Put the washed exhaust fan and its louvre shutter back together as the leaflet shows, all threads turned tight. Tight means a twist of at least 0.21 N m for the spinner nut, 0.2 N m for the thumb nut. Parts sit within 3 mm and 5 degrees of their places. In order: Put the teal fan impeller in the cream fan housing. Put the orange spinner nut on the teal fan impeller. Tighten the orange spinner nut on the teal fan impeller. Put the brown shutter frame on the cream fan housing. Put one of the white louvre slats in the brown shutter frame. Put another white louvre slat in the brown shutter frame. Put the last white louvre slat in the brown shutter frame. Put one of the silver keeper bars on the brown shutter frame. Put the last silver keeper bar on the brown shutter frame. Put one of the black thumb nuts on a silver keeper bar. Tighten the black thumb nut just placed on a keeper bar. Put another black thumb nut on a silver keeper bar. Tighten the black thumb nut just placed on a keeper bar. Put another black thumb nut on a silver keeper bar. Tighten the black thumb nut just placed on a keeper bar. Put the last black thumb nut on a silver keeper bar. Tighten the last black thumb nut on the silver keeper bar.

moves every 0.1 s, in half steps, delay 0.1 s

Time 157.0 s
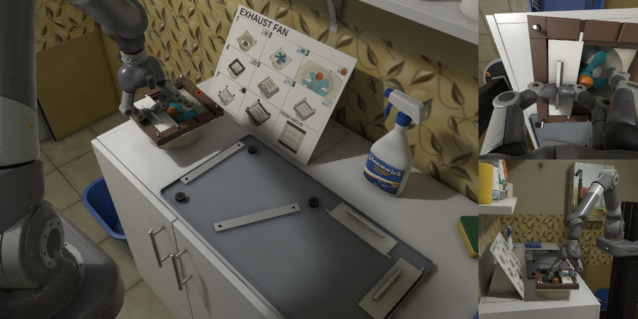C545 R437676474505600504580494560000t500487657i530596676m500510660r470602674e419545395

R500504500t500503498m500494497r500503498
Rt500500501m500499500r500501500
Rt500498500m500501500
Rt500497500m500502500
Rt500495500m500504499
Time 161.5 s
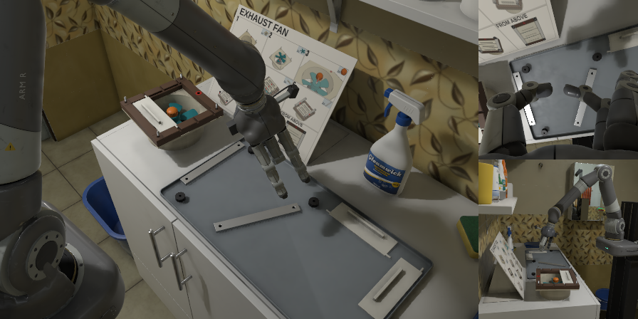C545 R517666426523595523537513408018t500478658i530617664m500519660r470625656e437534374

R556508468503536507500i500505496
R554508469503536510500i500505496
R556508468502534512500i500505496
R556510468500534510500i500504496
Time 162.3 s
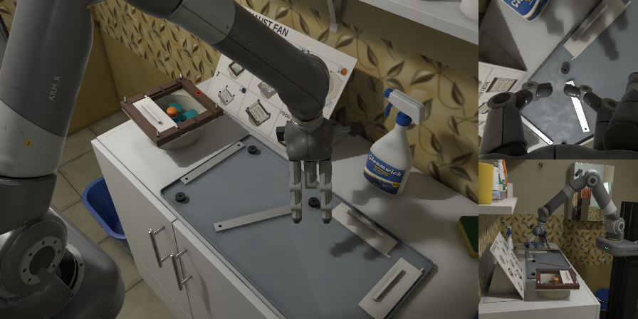C545 R541670412517598513481516403018t500478658i530624657m500519660r470625656e451545385

R553514470497534513500
R553514470497534513500
R553514470494534512500
R553516470493534513500
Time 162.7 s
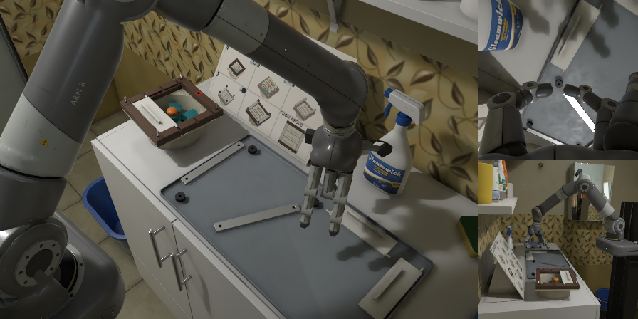C545 R553673405509599506455510411018t500478658i530625657m500519660r470625656e461555391

R553518473493532513500
R551518471492532512500
R550522473492530512500
R544528478493526511500
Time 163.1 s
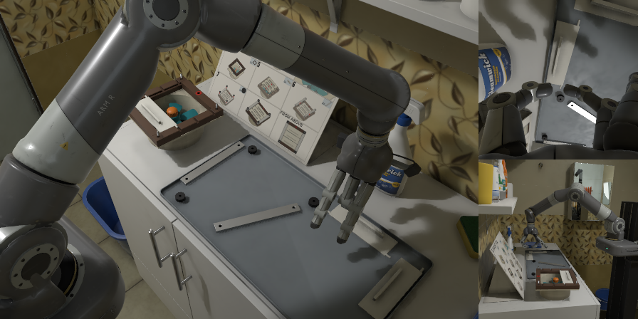C545 R564677399500600499434499425018t500478658i530625657m500519660r470625656e474569394

R533534481493522508500
R521534488495514504500
R511526494498506501500
hold
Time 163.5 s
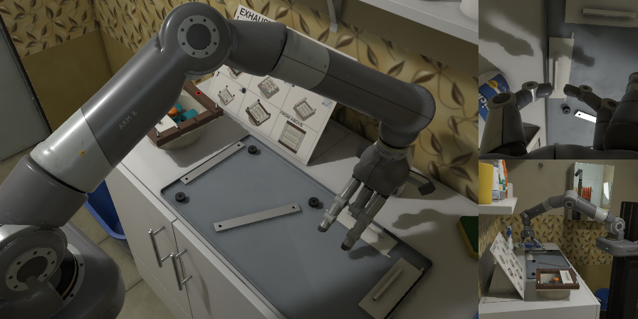C545 R569684396494600495426493433018t500478658i530625657m500519660r470625656e481579394

hold
hold
hold
R497524497502500496500
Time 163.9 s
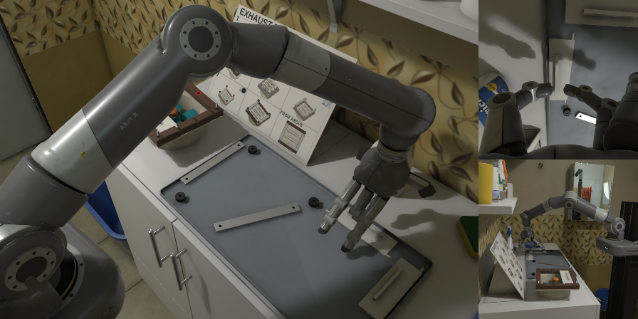C545 R569685396495600496426493433018t500478658i530625657m500519660r470625656e481579394

R495548494503498495500
R495548494
R497536497
R499522498
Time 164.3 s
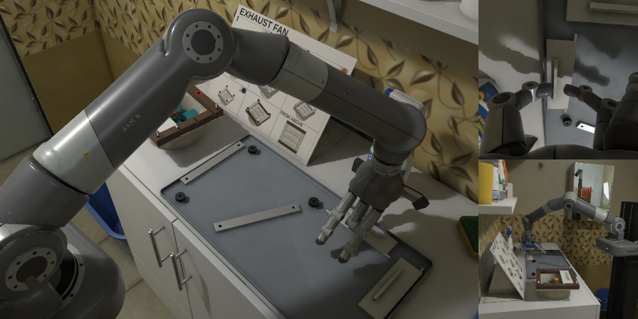C545 R569694395497600497426496432018t500478658i530625657m500519660r470625656e482581395

R499512498
R493506495
R487502490
R486500489
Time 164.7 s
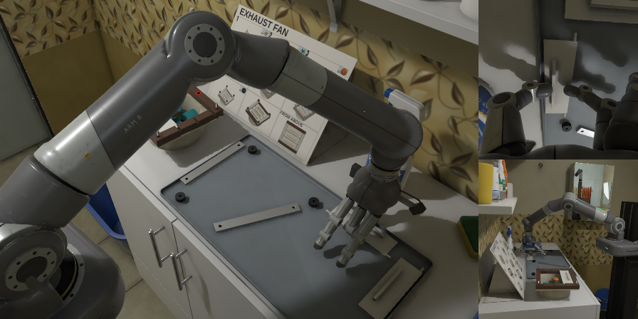C545 R567696393497600497426496433018t500478658i530625657m500519660r470625656e481581395

R486500486
R486500486
R487500487
R495502494498500501500
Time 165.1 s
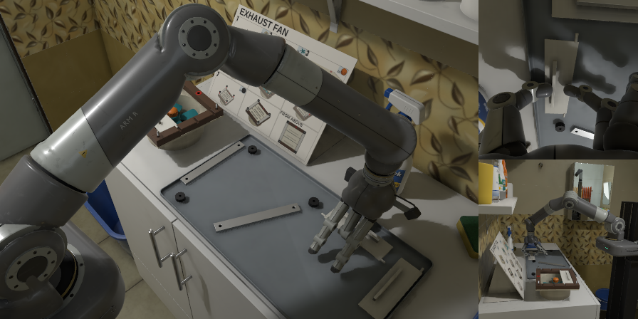C545 R564696391497600497426496432018t500478658i530625657m500519660r470625656e480578395

R503502503
R507504505497500503500
R507504505497500503500
R505504503
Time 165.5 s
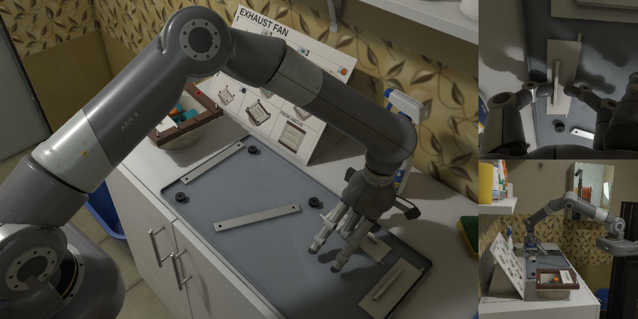C545 R565696391496600496426494432017t500479658i530625657m500519660r470625656e481580396

R504506505
hold
R501506502t500498501
Rt500503501m500496500
Rt500504501m500495500
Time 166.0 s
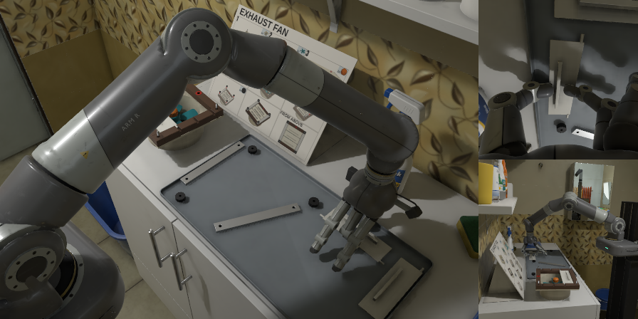C545 R565696392496600496426495433016t500480657i530625657m500519660r470625656e481581395

Rm500495500
Rt500504501m500495500
Rt500504500m500495500
Rt500504500m500495500
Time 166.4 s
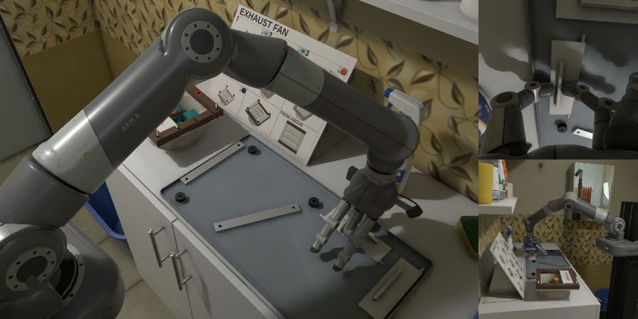C545 R566696392497600496426495432007t500483658i530625657m500514660r470625656e481581395

Rt500504500m500498500
Rt500504500m500501500
Rt500501499i500499501m500496498r500498502
Rt500503497i500493506m500491495r500494505
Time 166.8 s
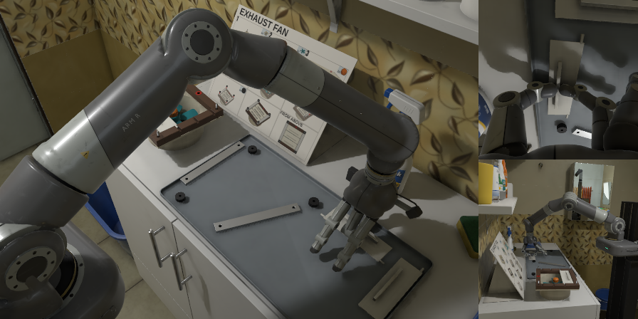C545 R566696392496600496426494433002t500487658i530625657m500512660r470625657e481581396

Rt500504496m500487493r500493506
R498496501i500492506m500489494r500493506
R498488501t500506497i500492506r500492506
R500482500i500492506m500490495r500492506
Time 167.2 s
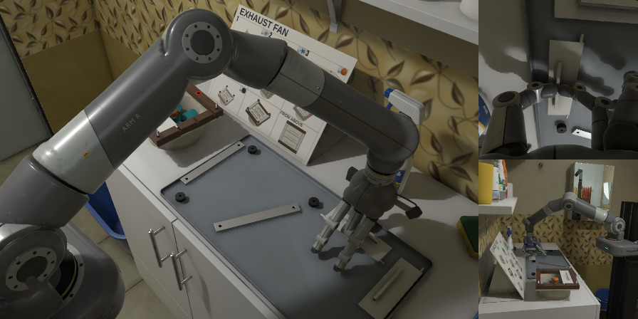C545 R565696392496600496426494433000t500486657i530617663m500509659r470618663e481580396

R500478500i500492505r500492506
R500472500i500492505r500492505
R500466500t500507497i500492505r500492505
R500466500i500492505m500489494r500495503
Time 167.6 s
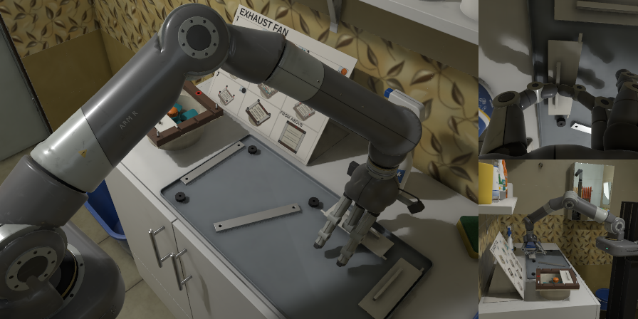C545 R565692392496600495426494433000t500486657i530608669m500509660r470610669e480578395

R500472500i500492505r500494503
R500484500
hold
R500500500t500507496i500498501r500495502
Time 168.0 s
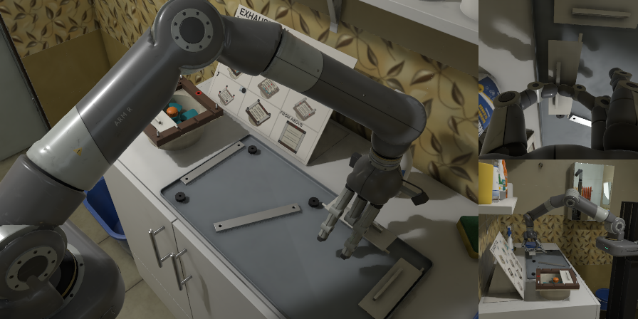C545 R565686392496600495426494433000t500486658i530599675m500509660r470601674e478575394

hold
R496498501r500495502
R483494508502490499500
R470490517505480496500
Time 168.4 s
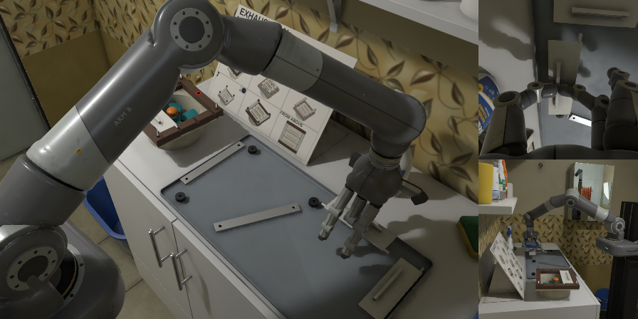C545 R564685392496600496428494430000t500486658i530598675m500509660r470596676e477574395

R456484522506472495500
R448482524507468492500
R443482528507466492500
R441480529504464492500
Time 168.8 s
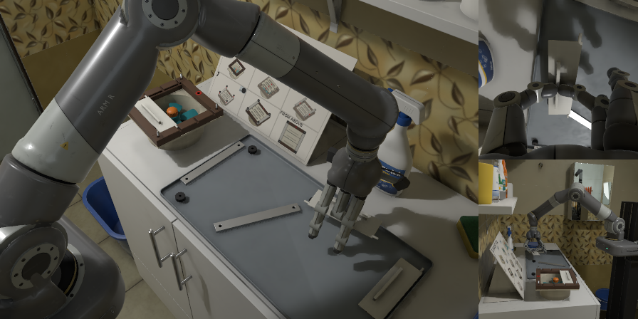C545 R553682398502600501447502415000t500487658i530598676m500509660r470595676e467562394

R444482530504464492500
R446482531504464492500
R447482530502466493500
R447484533502466493500
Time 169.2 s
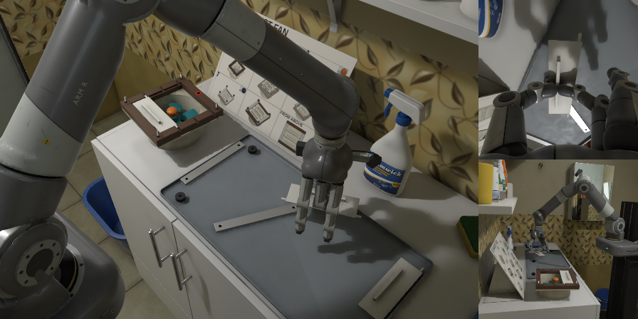C545 R541678405508600505472507404000t500487658i530598676m500509660r470595676e456551390

R445486534502464493500
R447484533501464494500
R448484534501464494500
R449486536501464494500
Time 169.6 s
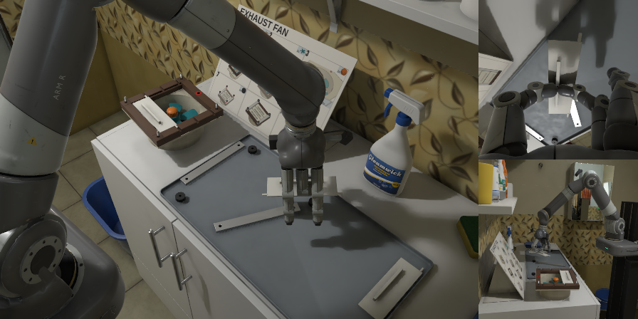C545 R530675413512599509500509400000t500487658i530598676m500509660r470595676e447544386

R449488536501464494500
R449488536499464496500
R451488535498464494500
R451488537498464494500
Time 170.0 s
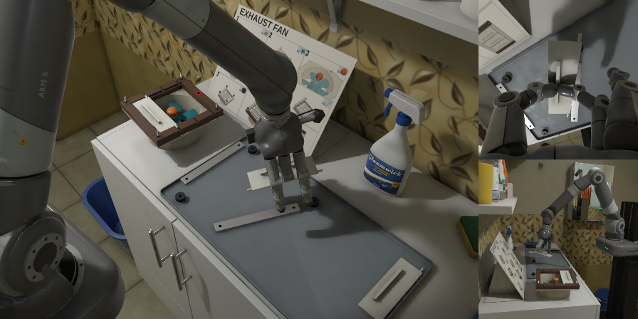C545 R519672420514598512528508404000t500487658i530598676m500509660r470595676e441539382

R452488539499464496500
R452490539499464496500
R453490541499464496500
R453490541497464497500
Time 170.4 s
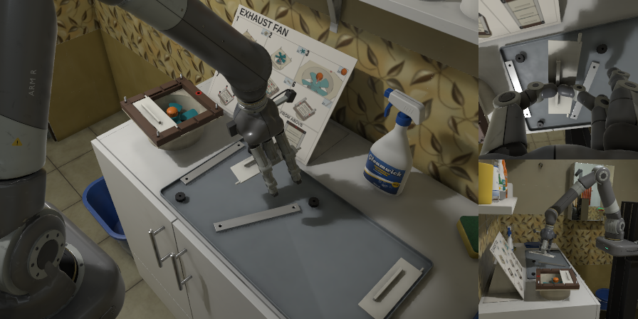C545 R508670429514598515554505416000t500487658i530598676m500509660r470595676e436536379

R456490541496464495500
R456492541496464495500
R454492542497464497500
R457492542496464498500
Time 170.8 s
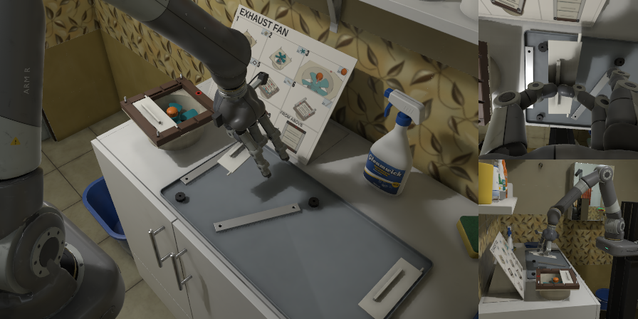C545 R498668438513598516575501434000t500487658i530598676m500509660r470595676e432535378

R458492544496464498500
R457494545497464497500
R458494544496464495500
R460494546495464497500
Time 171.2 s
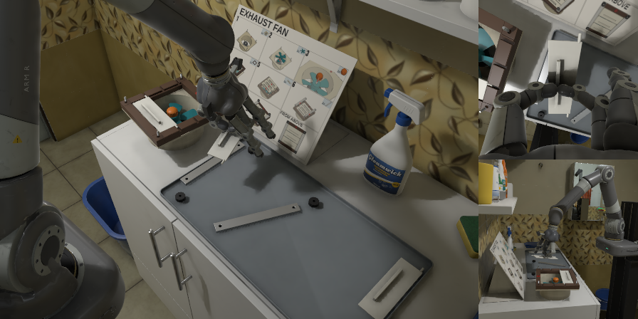C545 R488666448511598516591496458000t500487658i530598676m500509660r470595676e430536380

R461494547495464497500t500507495i500499500m500490495
R461496547495464497500
R460496546495464497500
R462496549495464497500i500498501
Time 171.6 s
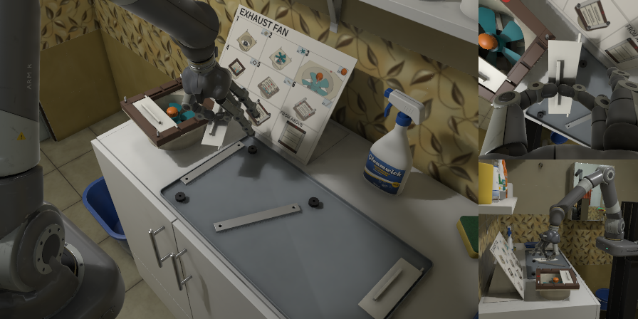C545 R480665459510598515599492485000t500487658i530597676m500509660r470595676e429537383

R464496547493464498500
R465498549494464499500
R466496550494464499500
R465498549493464498500
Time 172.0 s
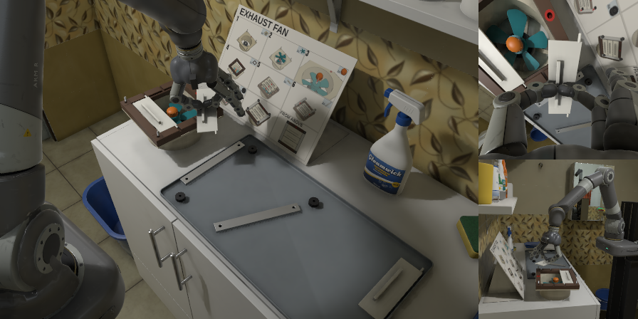C545 R472665468508599513599491509000t500487658i530595677m500509660r470595676e428540387

R465498552493464498500
R467500552493464498500
R467500552492464499500
R469502551493466501500
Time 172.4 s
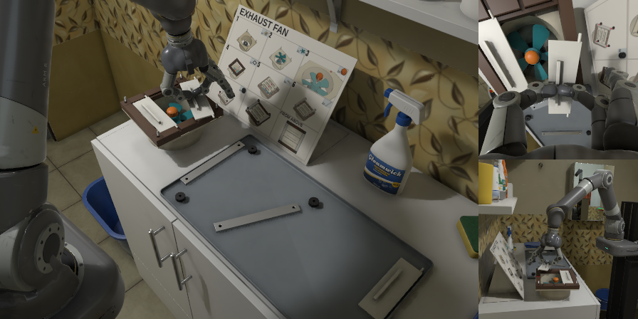C545 R464664481506600508591491540000t500487658i530595677m500509660r470595676e428546396

R471508547494468499500
R476516540494472499500
R483522529496480501500
R489526519498488501500
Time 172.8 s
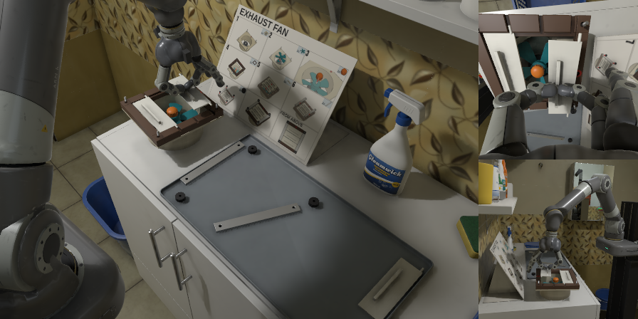C545 R459668490505600504581494559000t500487658i530595677m500509660r470595676e429553403

R496516508
R500504500
hold
hold
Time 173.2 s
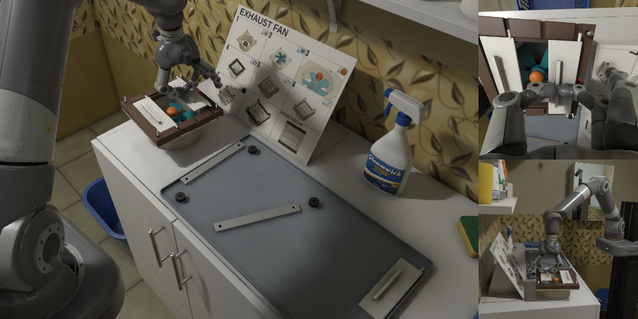C545 R458670491505600504579494561000t500487658i530595677m500509660r470595676e429554404

R500510500498500501500
R499520498
R500520497498500501500
R500512497
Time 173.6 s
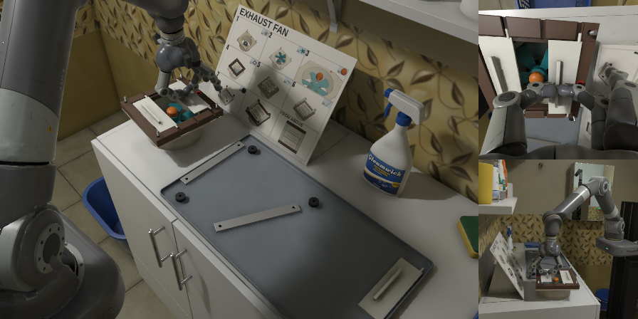C545 R458673490504600503579495561000t500487658i530595677m500509660r470595676e430556406

R500508500
R500506500
R500504500
R500502500
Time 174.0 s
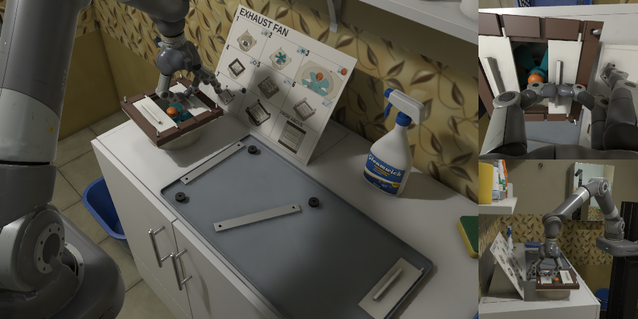C545 R458674490504600503579495561000t500487658i530595677m500509660r470595676e430556406

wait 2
R500504500t500504498m500495498
Rt500500501m500499500
Rt500498500m500501500
Rt500497500m500503500
Rt500495500m500505500
Rt500493500i500509496m500509500r500508496
Ri500517491r500519490
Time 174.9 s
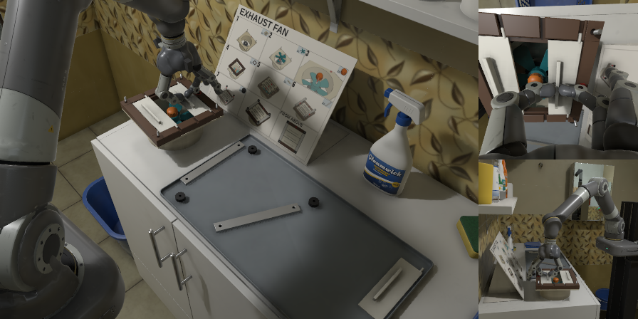C545 R458675490504600503579495561008t500482658i530596676m500513660r470596675e430557406

Rt500498500i500521487m500505500r500520488
Ri500517488m500501500r500517489
Ri500514489r500510492
Ri500509492r500509492
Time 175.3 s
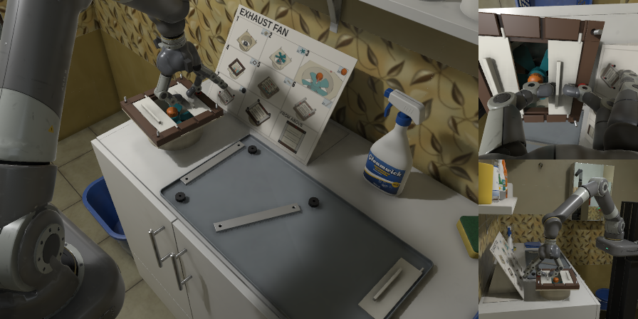C545 R458675490504600503579495561014t500480658i530618662m500518660r470619662e430557406

Ri500506495
Ri500503497
Rr500508493
hold
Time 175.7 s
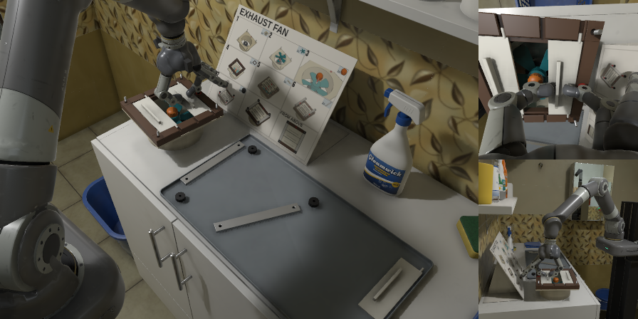C545 R458675490504600503579495561014t500480658i530624657m500518660r470619662e430557406

R503486495500498500500r500505496
R507464489502496499500r500502498
R523460471505490496500t500498500i500501500m500502500
R549474443509480492500
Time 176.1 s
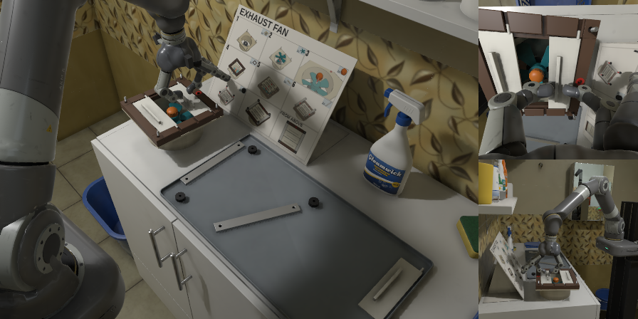C545 R460669487505600505577493564014t500480658i530625657m500518660r470625657e430552402

R565490424512474490500
R569496416514472489500
R567500417513472487500
R568500419509472485500
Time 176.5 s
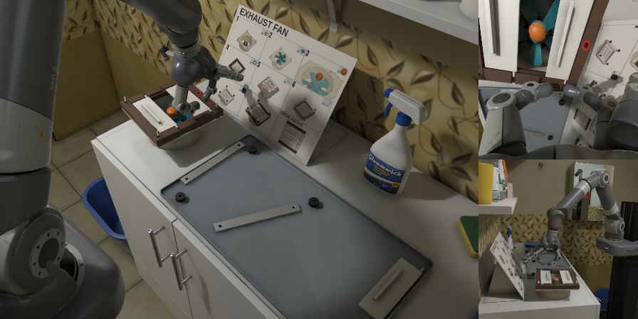C545 R473668473511598516563481575018t500478658i530625657m500519660r470625657e434543390

R570502418504472486500
R569502416503474487500
R570502418501474486500
R568502419500474487500
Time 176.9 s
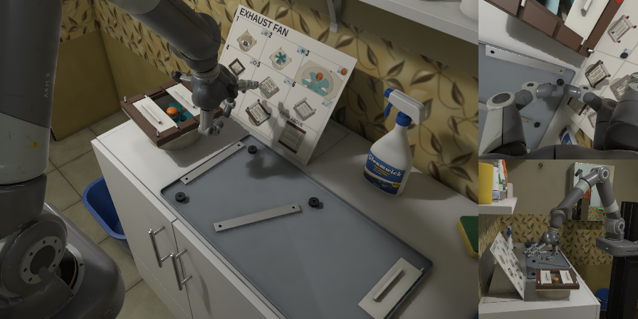C545 R491668452518596523540471587018t500478658i530625657m500519660r470625657e440535375

R568504419497474487500
R568506419494474487500
R568504422493474488500
R568504422490476488500
